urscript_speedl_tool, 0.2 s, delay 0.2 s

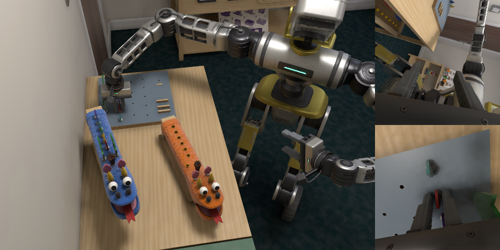R -268 1067 1008, 0 100 0, -99 0 -16, 18. L 322 904 712, -56 31 77, -17 -95 25, 56. Base. Camera 1107, 0 76 65, 100 -1 0

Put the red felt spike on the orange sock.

speedl(in_tool([0.000, 0.000, 0.002, 0.00, 0.00, 0.00]), a=5) # right
rq_move(255) # right
speedl(in_tool([0.000, 0.000, 0.000, 0.00, 0.00, 0.00]), a=5) # left
rq_move(125) # left
set_base([0.000, 0.000, 0.00])
